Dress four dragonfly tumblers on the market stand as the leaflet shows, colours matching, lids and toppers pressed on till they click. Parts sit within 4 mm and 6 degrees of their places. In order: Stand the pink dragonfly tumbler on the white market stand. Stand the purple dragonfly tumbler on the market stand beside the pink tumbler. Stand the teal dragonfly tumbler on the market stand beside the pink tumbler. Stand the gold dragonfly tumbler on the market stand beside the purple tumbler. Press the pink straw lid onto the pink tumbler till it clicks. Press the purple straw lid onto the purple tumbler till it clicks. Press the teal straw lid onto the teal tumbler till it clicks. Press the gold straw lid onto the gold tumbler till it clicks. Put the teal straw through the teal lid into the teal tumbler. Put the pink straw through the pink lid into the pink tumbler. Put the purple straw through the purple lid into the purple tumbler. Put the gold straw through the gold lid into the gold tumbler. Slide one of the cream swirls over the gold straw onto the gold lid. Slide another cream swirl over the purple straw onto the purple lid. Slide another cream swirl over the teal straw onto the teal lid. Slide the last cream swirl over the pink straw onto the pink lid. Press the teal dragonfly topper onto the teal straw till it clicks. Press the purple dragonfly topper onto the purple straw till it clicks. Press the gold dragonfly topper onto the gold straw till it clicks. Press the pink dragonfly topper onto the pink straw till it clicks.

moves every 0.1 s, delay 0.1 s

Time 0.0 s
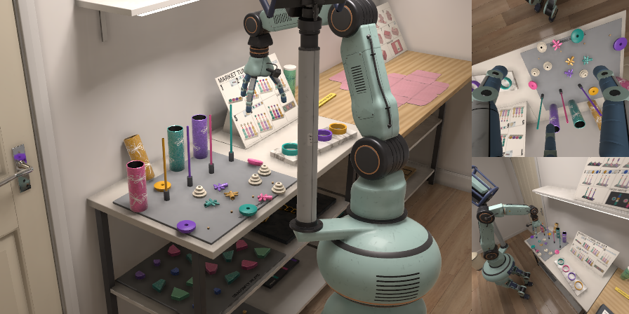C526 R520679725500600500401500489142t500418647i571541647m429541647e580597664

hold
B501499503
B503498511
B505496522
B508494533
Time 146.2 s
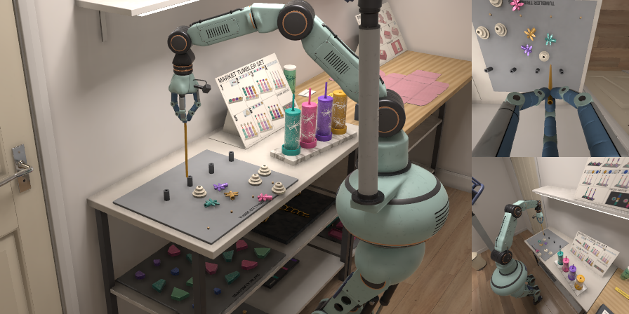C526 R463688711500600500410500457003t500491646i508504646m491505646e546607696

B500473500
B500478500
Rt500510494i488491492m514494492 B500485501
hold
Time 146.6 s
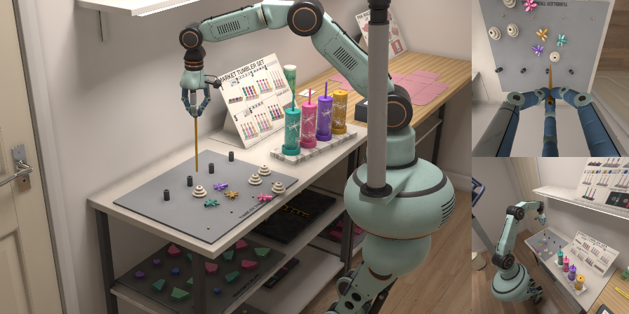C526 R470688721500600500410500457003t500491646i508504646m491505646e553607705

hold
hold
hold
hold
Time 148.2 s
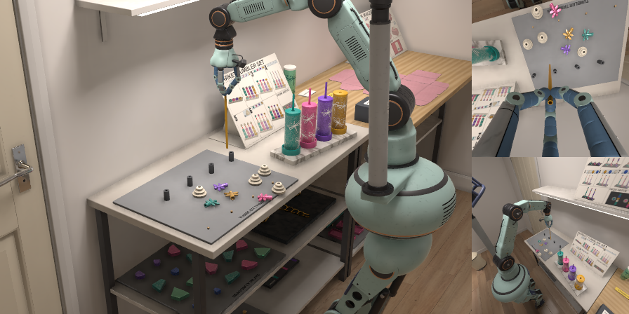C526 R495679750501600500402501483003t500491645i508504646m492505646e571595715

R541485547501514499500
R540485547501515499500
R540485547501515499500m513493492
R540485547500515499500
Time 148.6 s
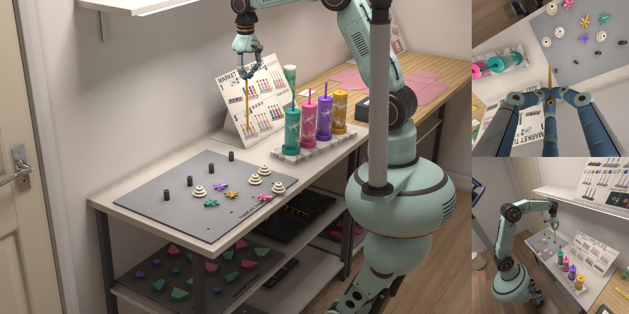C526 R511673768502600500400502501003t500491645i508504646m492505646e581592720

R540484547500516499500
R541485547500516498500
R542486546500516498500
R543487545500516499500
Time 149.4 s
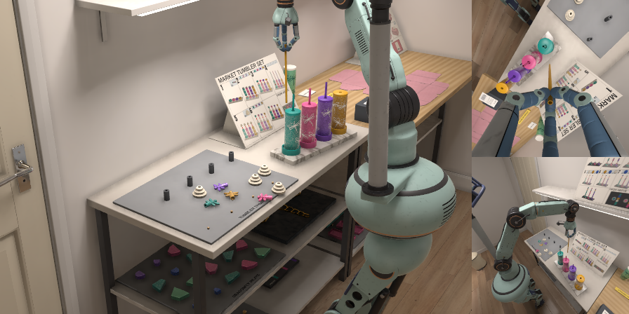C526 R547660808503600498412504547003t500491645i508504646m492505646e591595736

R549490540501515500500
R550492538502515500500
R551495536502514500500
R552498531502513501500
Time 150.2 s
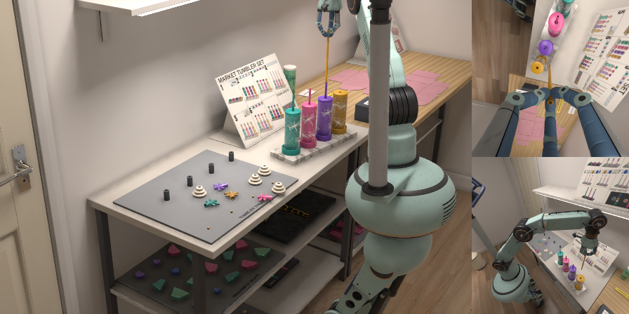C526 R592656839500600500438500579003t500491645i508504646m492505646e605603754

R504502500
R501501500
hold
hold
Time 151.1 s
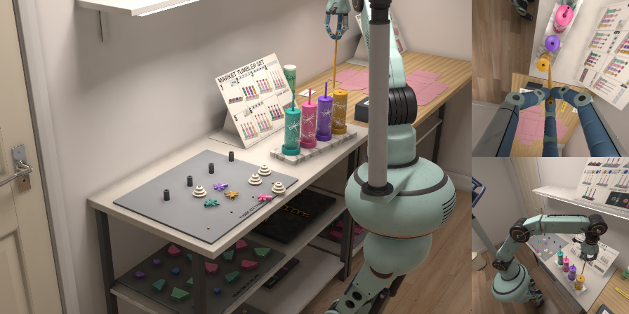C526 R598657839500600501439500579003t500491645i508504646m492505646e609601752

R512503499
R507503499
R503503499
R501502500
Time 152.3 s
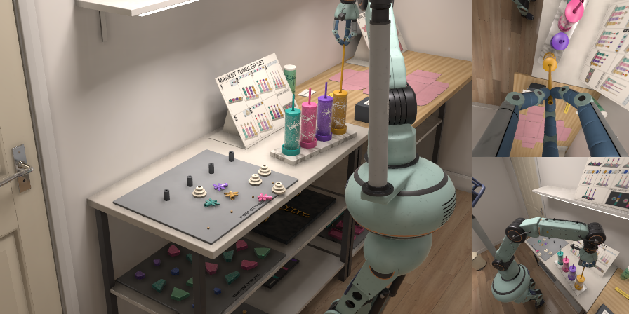C526 R606663838499600501439499579003t500491645i508504646m492505646e612599750

hold
hold
R500513500
R500527500
R499539500
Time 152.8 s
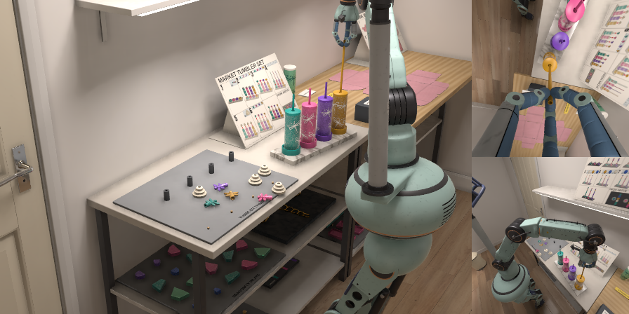C526 R606664838499600501439499579003t500491645i508504646m492505646e611599750

R500546500
R500549500
R500549500
R500543500
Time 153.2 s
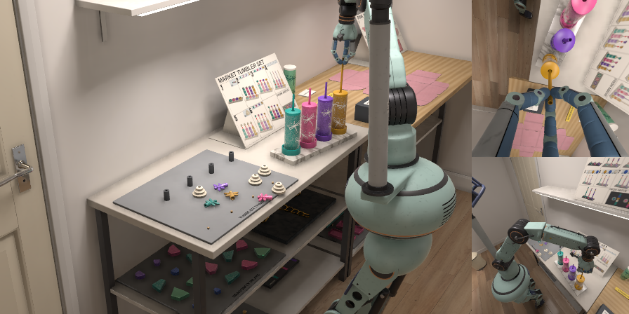C526 R606685838499600500439499579003t500491645i508504646m492505646e611602753

R500535500
R500524500
R500515500
R500507499
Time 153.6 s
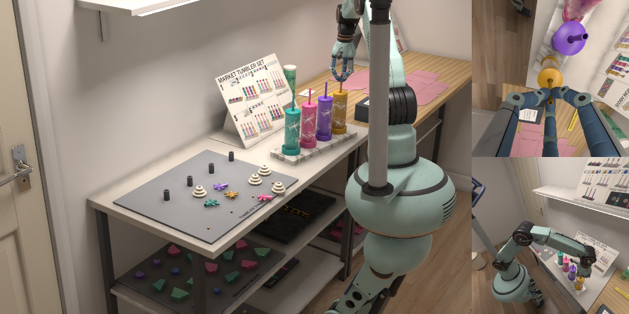C526 R606700838499600500439499579003t500491645i508504646m492505646e610605757

hold
R500502500
hold
Rt499508496i490494494m509494495
Rt500503498i497498498m503498498
Rt500499500i501500500m499501500
Rt500497500i503501500m498502500
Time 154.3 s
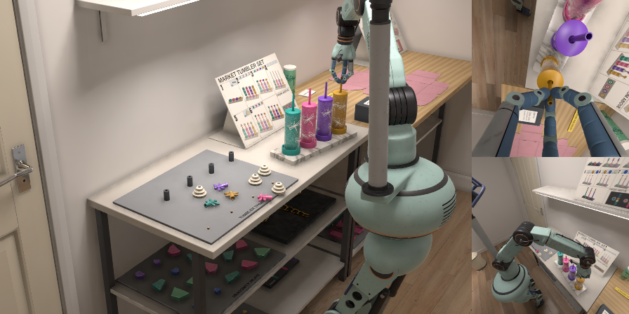C526 R606701838499600501439499579003t500491645i508504646m491505646e610605757

R500502500t500495500i504502500m496503500
Rt500493500i507504500m494503500
Rt500495501i505504501m496502501
hold
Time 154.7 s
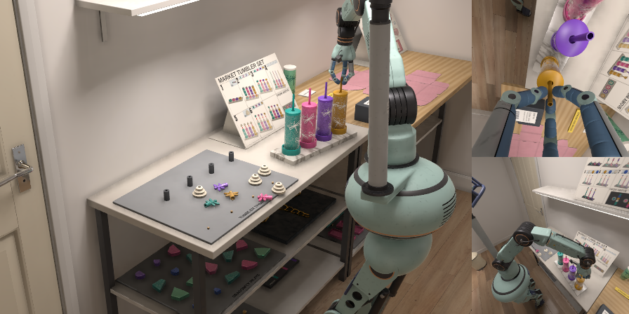C526 R606702838499600501439499579011t500486645i511506646m488507646e610606757

hold
hold
R500486500
R499472498t500494500i505503500m495503500
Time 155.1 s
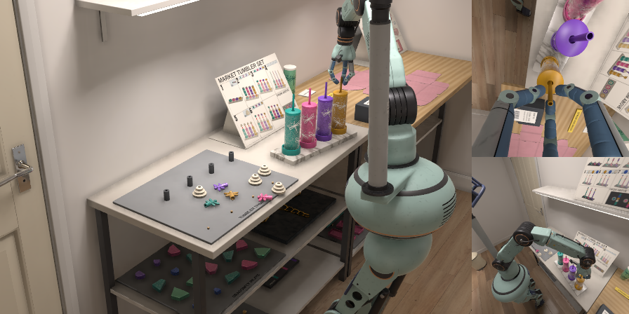C526 R606702838499600501439499579019t500482646i515509647m485509647e610606757

R493466488500498500500t500485500i513507500m487508500
R485466476500495499500m488507500
R477475464500493498500
R473487456500492498500
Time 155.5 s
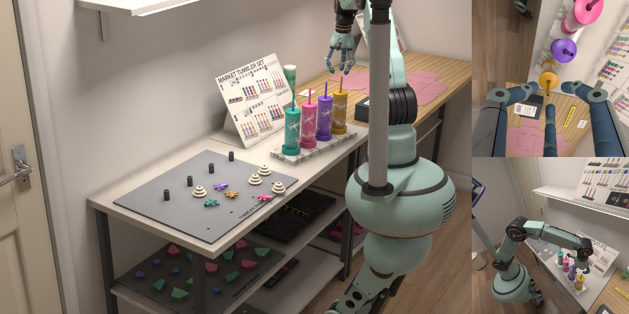C526 R603689833499600501436499577042t500470647i525514647m475514647e609599749

R472496453500492499500
R472500452499492499500
R471503453499492499500
R471506453499492499500
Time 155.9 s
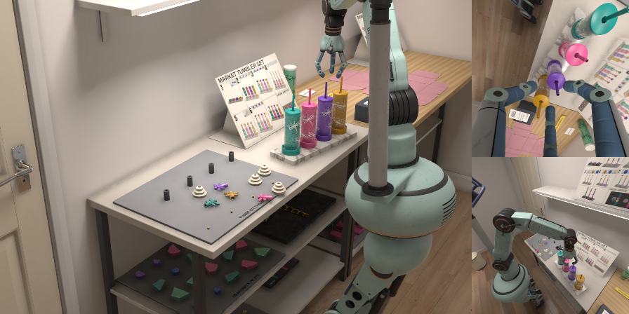C526 R590686810502600502426500568049t500467646i528516647m472516647e606589733

R471508453499492500500
R471510454499492500500
R470512455499491500500
R470514456500490501500
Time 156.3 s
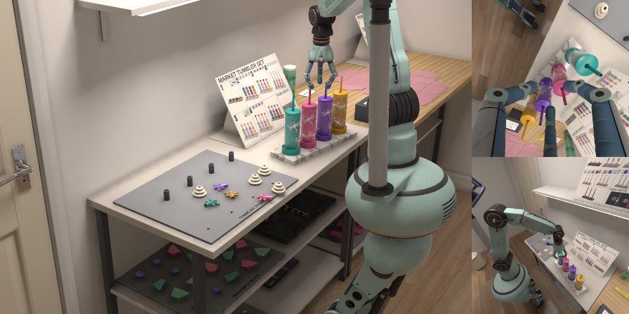C526 R578689793503600502420501559049t500467646i528516647m472516647e604584720

R469517458500489501500
R468520460499488501500
R466524464499486501500
R465528468499485501500
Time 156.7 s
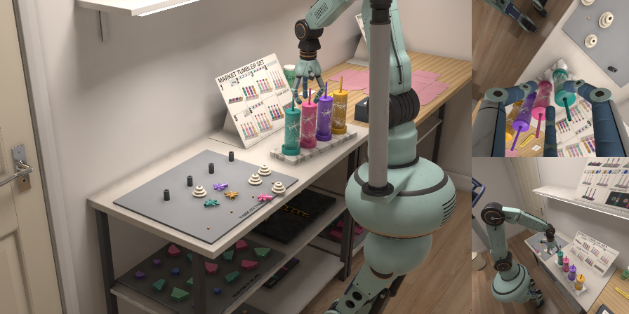C526 R563698772502600502410501543049t500467646i528516647m472516647e602583713

R465531473498485501500
R465535476498484500500
R464538480499484500500
R464539484499485501500
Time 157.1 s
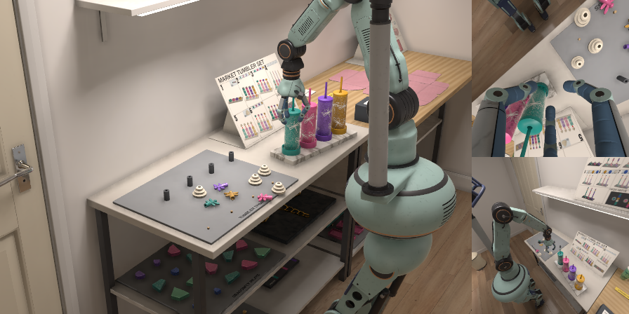C526 R548712760502600501402502521049t500467646i528516647m472516647e593586717

R466541486499485501500
R468543488499486501500
R470545490499488502500
R474544492500490502500
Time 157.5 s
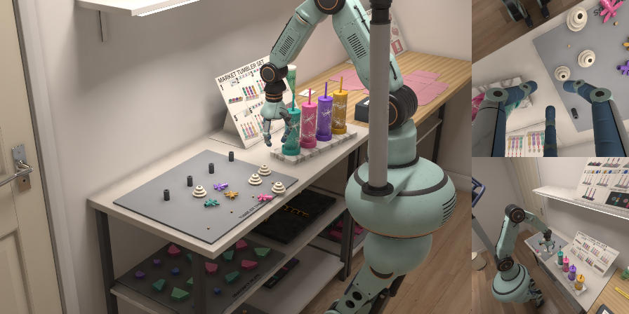C526 R533730754502600500400502499049t500467646i528516647m472516647e576595723

R483537495500493501500
R491528498500496501500
R497515500
hold
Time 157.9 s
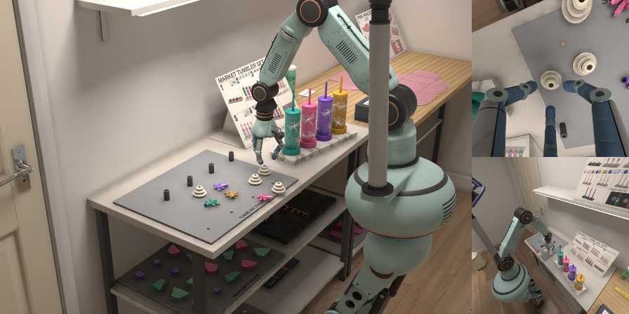C526 R527743752501600500400501491049t500467646i528516647m472516647e564606728

hold
hold
R501511499
R501521497
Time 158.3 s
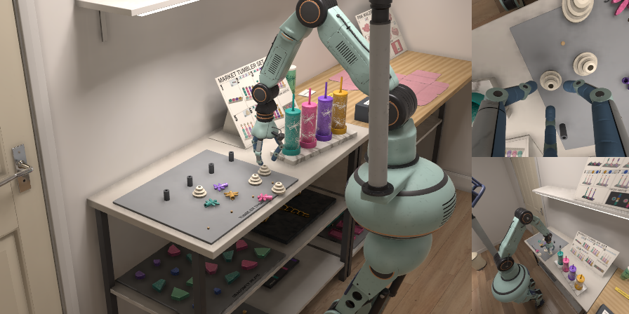C526 R527745752500600500400500490049t500467646i528516647m472516647e564607728

R500524497
R500519499
R500511500
R500504500
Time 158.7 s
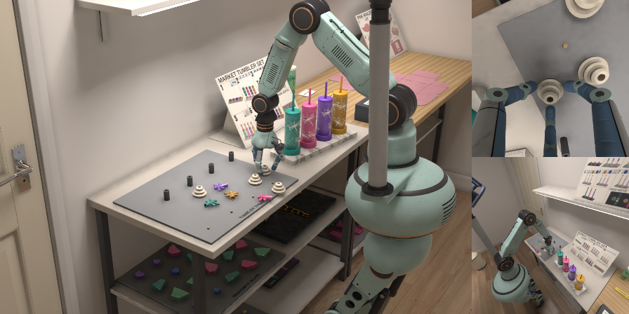C526 R527754751500600500400500490049t500467646i528516647m472516647e559612731

hold
R501500500t500505500i495497500m504497500
hold
Rt500505500i495497500m504497500
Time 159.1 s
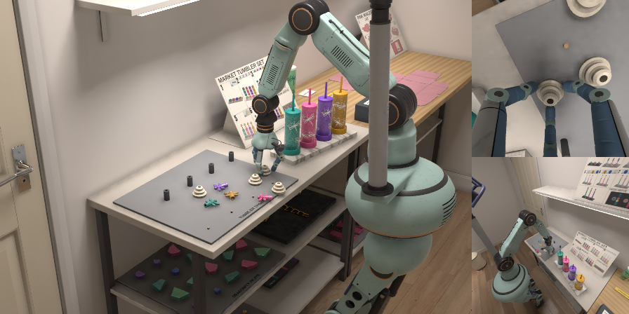C526 R527755751500600500400500490044t500470646i526515647m474515647e559613731

Rt500505500i495497500m505498500
Rt500505500i495497500m505498500
Rt500505500i499500500m505498500
Rt500501500i496498499m503498499
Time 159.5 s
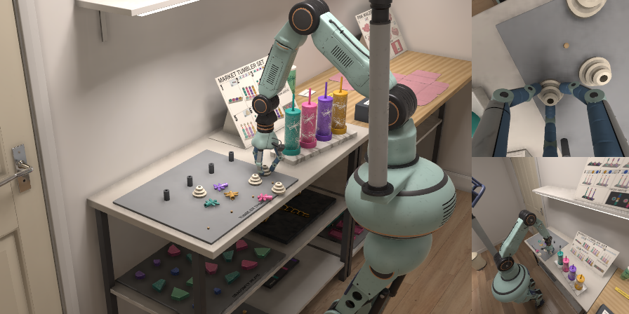C526 R527754751500600500400500490034t500475647i522512647m478513647e559613731

Rt500504498i492496496m507496497
Ri490495496m507495496
Rt500505498
Ri492496497m508497497
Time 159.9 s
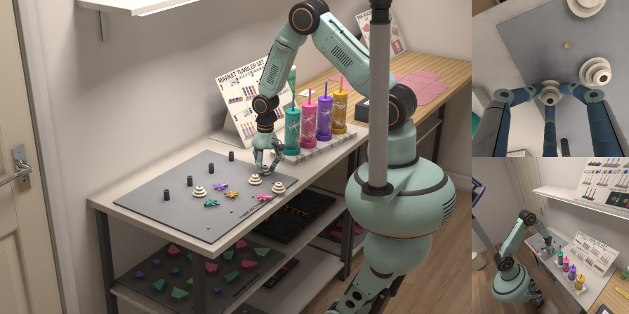C526 R527754751500600500400500490033t500476646i521512647m478512647e559613731

hold
hold
R500488500
R500474502500499500500
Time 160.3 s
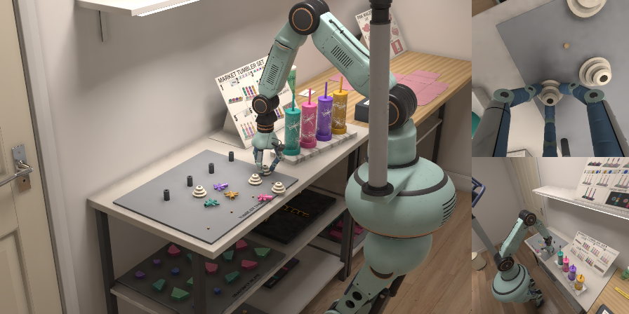C526 R527754751500600500400500490033t500476646i521512647m478512647e559613731

R501462511500493499500
R502456521500486498500
R503452532501480497500
R506452538501477497500
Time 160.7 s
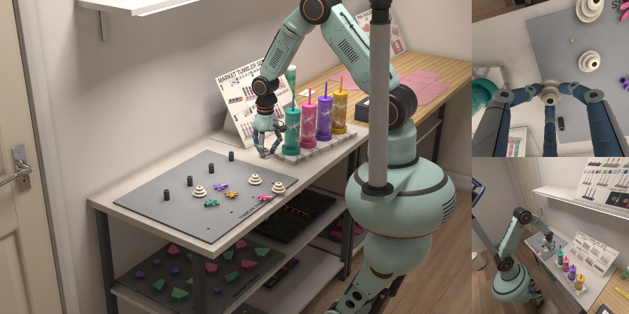C526 R528737758502600501403502476033t500476646i521512647m478512647e567604728

R509454542500479496500
R512455544500481496500
R515458545500486497500
R519460544499492497500
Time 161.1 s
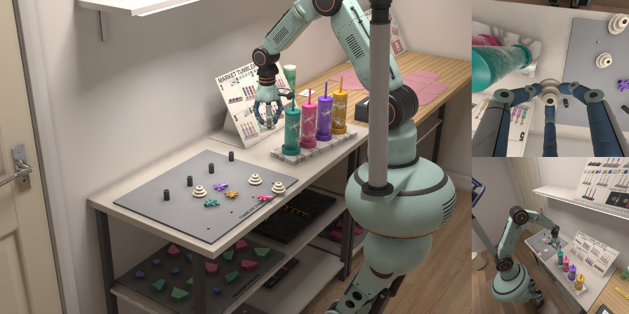C526 R532717776506600502415506448033t500476646i521512647m478512647e576598729

R525463545499500498500
R531467544500508499500
R536471543500515499500
R539473541500521499500
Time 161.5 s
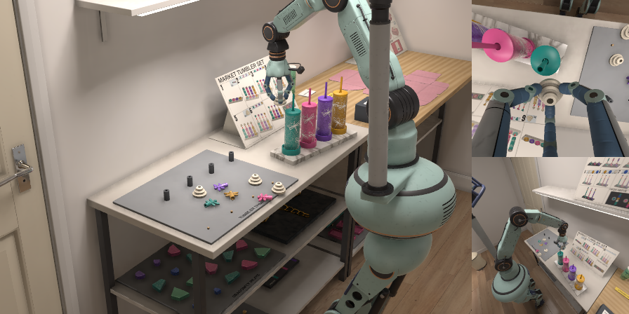C526 R544701795508600500413507452033t500476646i521512647m478512647e584596733

R543476541501525499500m509498497
R546479540501527500500
R547481538501529500500
R548482537501531500500
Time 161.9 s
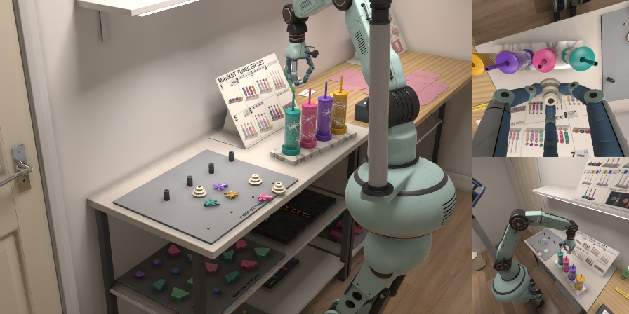C526 R563691813507600497401507488032t500476646i521512647m479513647e592597740

R549484537501532500500
R550486536502532501500
R552488535502532501500
R553490535502532501500
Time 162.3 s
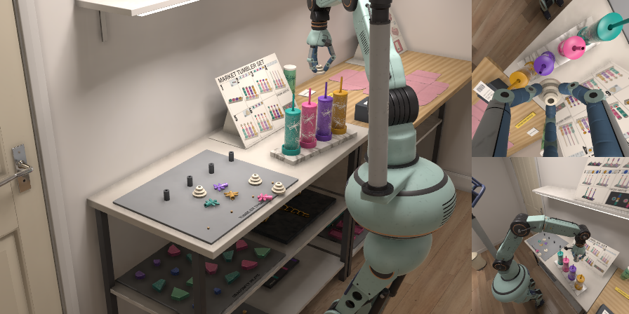C526 R585684829504600496406505535032t500476646i521512647m479513647e600600748

R551497533503532502500m507496497
R547503530503529502500
R532510520502519501500
R516514510501510500500
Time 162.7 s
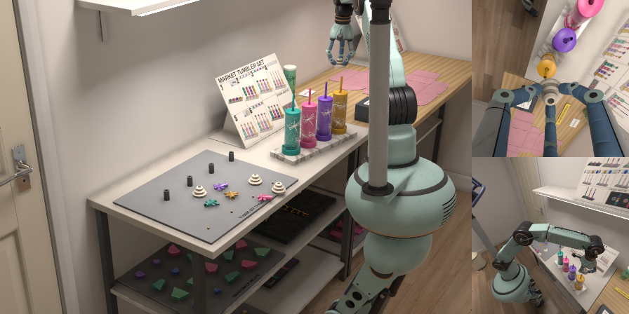C526 R606684842500600498430501572032t500476646i521512647m479512646e610605756

R506510503501504500500
R501505501
R500501500
hold
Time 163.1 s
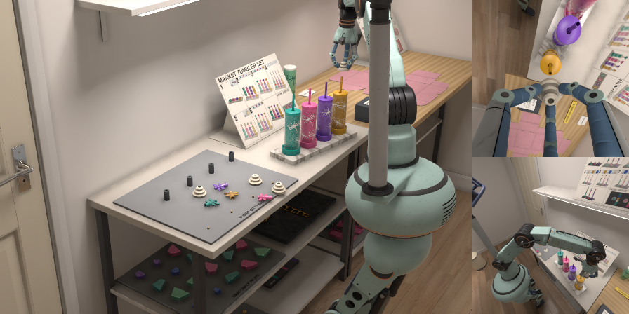C526 R608687844500600499435500576032t500476646i521512647m479512646e612607759

hold
R497504491502500501500
R495507483503500502500
R495508483502500502500
R497509490501500502500
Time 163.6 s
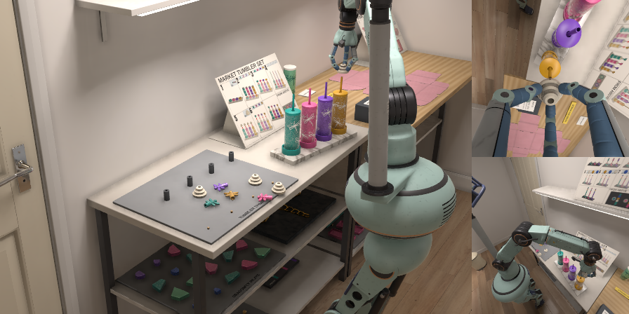C526 R607689840498600501434498575032t500476646i521512647m479512646e611604755

R499512496
R500514500
R500519500
R499523500
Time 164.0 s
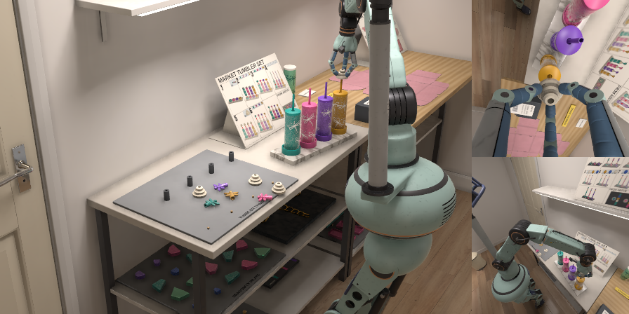C526 R606694838497600502434496575032t500476646i521512647m479512646e611602754

R499525500
R500525500
R500522500m506495497
R500517500
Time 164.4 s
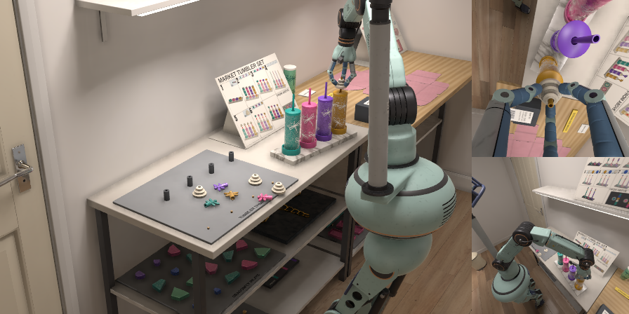C526 R606703838497600502434496575032t500476646i521512647m479512646e611605757

R500509500
hold
hold
Rt500503499i495497498m505498498
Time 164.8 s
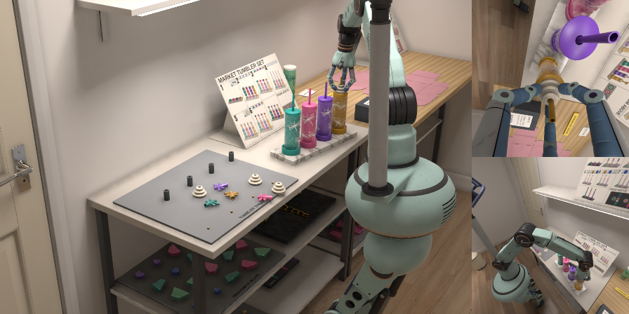C526 R606708838496600503434496575032t500476646i520511647m478512646e611607758

Rt500501500i499499500m501499500
Rt500498500i501501500m499501500
Rt500496500i503502500m497502500
Rt500493500i507504500m494503500
Rt500492500i508505500m493504500
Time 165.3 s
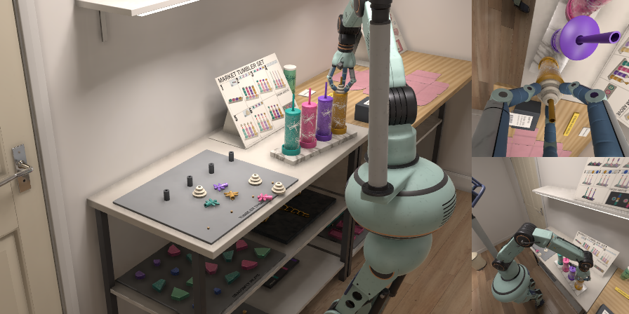C526 R606709838497600502434496575037t500473646i522513647m477513646e611607758

Ri505503500m496503500
Rt500499500m499501500
hold
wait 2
R500487500i499500499
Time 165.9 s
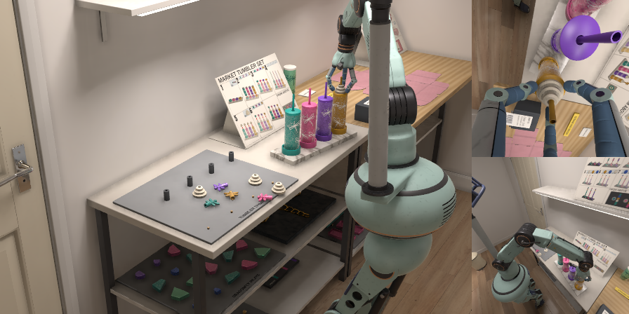C526 R606709838497600502434496575049t500468646i528516647m472516646e611607758

R500473500i499500499
R500462499i499500500
R497460496t500499500i501500500
R487467481499501499500
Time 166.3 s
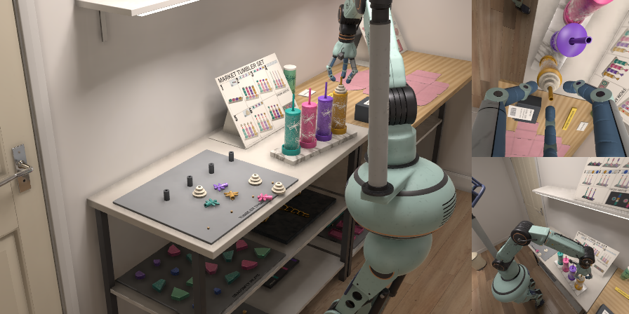C526 R606697837496600503434496575048t500468646i527516646m472516646e611604755

R475477464498501498500
R467489452497500497500
R464498448
R463505447498498498500
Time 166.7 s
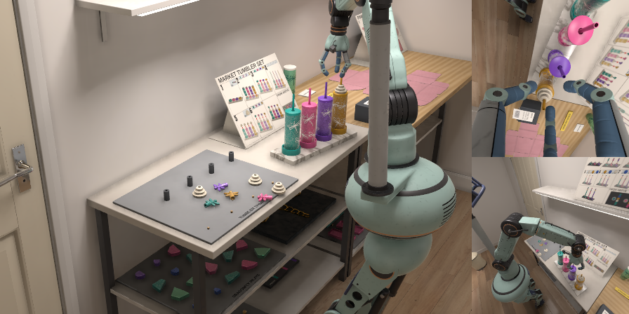C526 R595689821500600500435500576049t500467646i528516646m472516646e607595743

R464507447498497498500
R464510448498496498500
R464511449498494499500
R463513450499492500500
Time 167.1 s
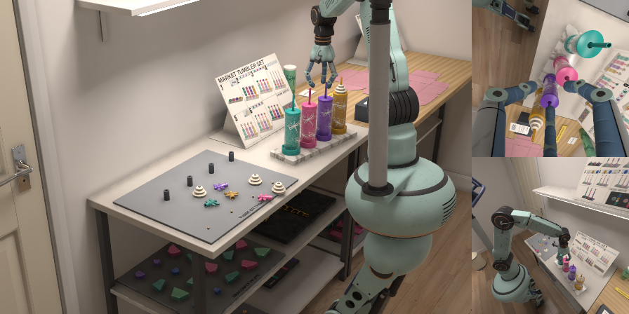C526 R579692798503600499431503572049t500467646i528516646m472516646e603588729

R463515450499491500500
R463518451499488500500
R462520453499485501500
R461523455499482501500
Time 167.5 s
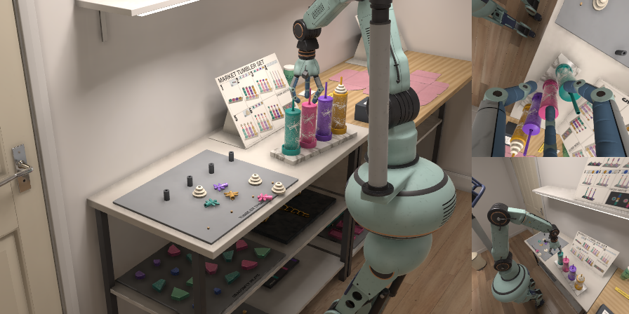C526 R563699777504600499420504560049t500467646i528516646m472516646e599585719

R461525457499480501500
R460528459499478501500
R459531461498477501500
R459533464498476502500
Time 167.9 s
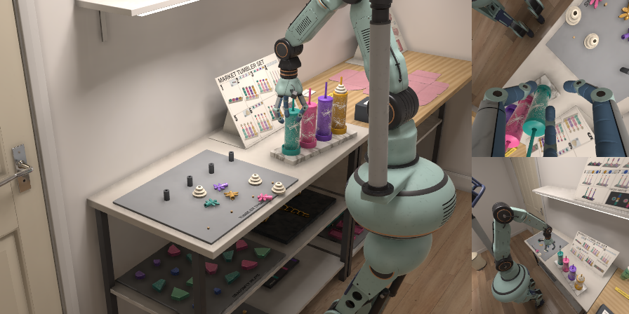C526 R546710758504600499406504534049t500467646i528516646m472516646e592586717

R459536465499474502500
R461538466500475502500
R462540468500476502500
R465542472500478503500
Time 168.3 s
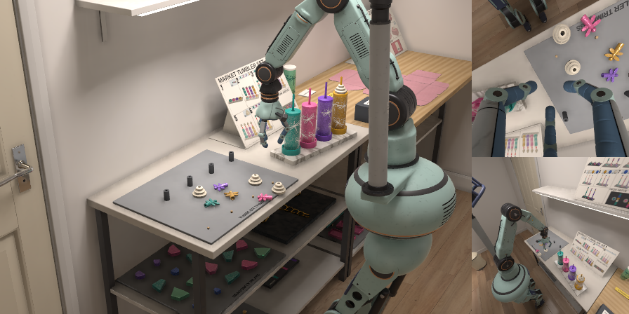C526 R529726743503600500400503498049t500467646i528516646m472516646e577593718

R470543476500481503500
R481536485500488502500
R491527493500494501500
R497514498
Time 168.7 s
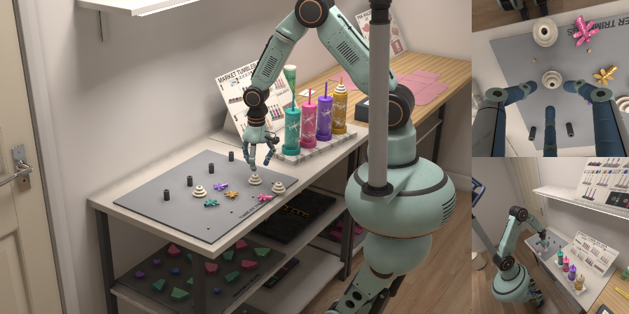C526 R519742734501600500403501475049t500467646i528516646m472516646e561604718

R499505500500499501500
hold
hold
R500511500
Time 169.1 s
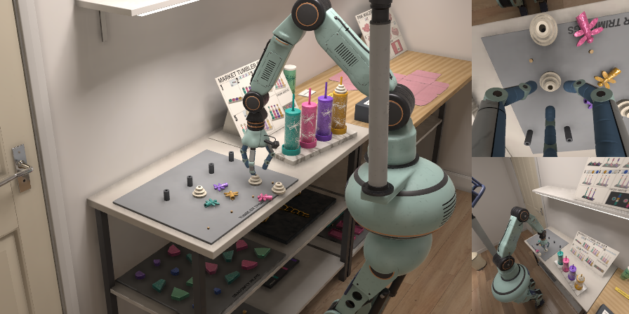C526 R518745734500600500404500473049t500467646i528516646m472516646e559606718

R500522500
R500524500
R500520500
R500512500
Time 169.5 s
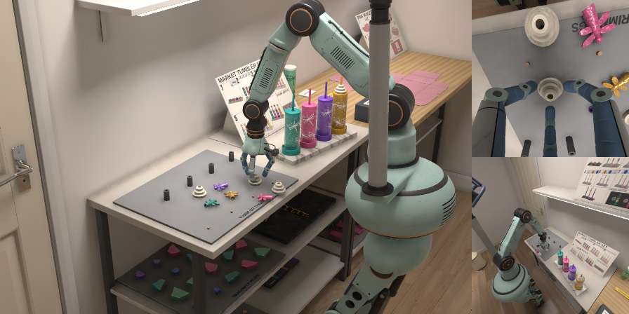C526 R518753734500600500404500473049t500467646i528516646m472516646e555611720

hold
hold
Rt500504500i496498500m504498500
hold
Rt500504500m504498500
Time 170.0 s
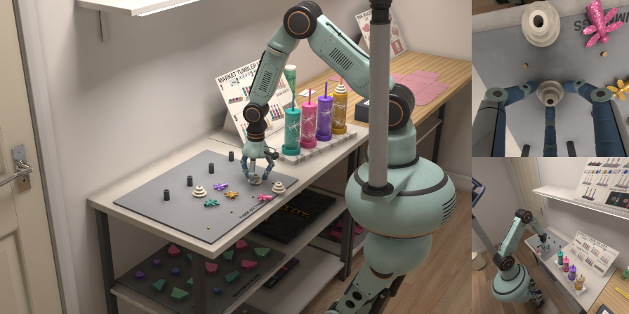C526 R518755734500600500404500473047t500468646i528516646m473515646e553613720

Rt500504500i497498500m504498500
Rt500504500i497498500m504498500
Rt500504500i497498500m504498500
Rt500504500i497498500m504498500
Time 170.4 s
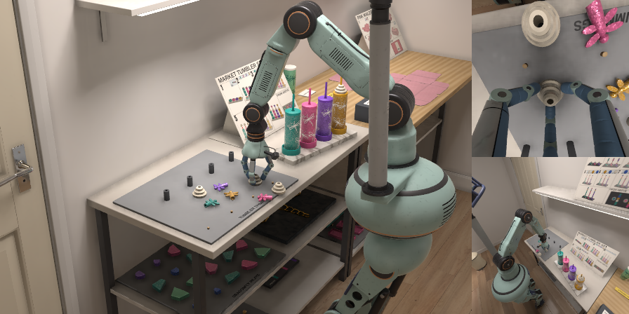C526 R518755734500600500404500473037t500474646i523513646m478513646e553613721

Rt500499500i496498500m499500500
Rt500502499i497499499m503498499
Rt500506498i494497497m507496497
Rt500504499i497498498m505497498
hold
Ri496498498
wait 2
R500487501
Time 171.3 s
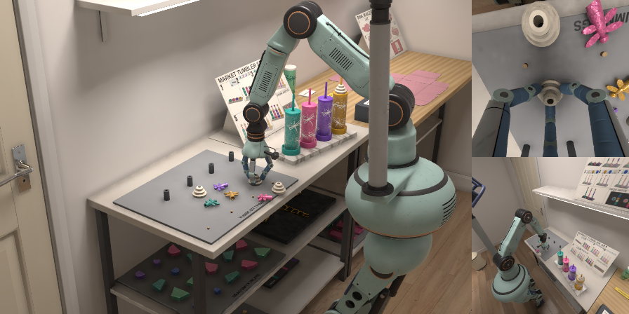C526 R518755734500600500404500473033t500475646i522513646m479512646e553613720

R502473502499501500500
R509462508499507499500
R518456517499513498500
R526453525499519498500
